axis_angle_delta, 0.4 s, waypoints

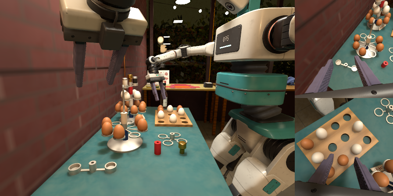R 400 -295 126, -24 29 -93, 77 64 0, 56. L 606 339 309, 38 -60 -70, -84 -54 0, 59. Base. Camera 483 698 339, 1 -98 -21, -100 0 -1

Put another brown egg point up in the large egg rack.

right position: -0.1 0.2 -6.4; rotation: 0.31 0.20 -0.93 7.8; gripper: 5.7
left position: 0.1 0.8 0.8; rotation: 0.83 0.56 0.03 0.3
base: 0.0 0.0 0.0
